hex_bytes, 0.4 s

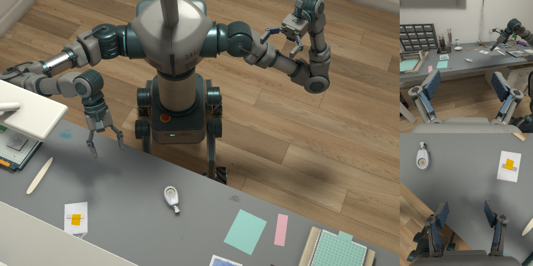R -273 1246 758, 17 86 -49, -94 0 -34, 70. L 241 1106 1043, -60 7 -80, -80 5 60, 96. Base. Camera 1361, 0 84 55, 100 0 0

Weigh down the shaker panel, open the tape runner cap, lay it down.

8037FB80180080080044F7FD7FA7FD800800800000A7ED0F7FE
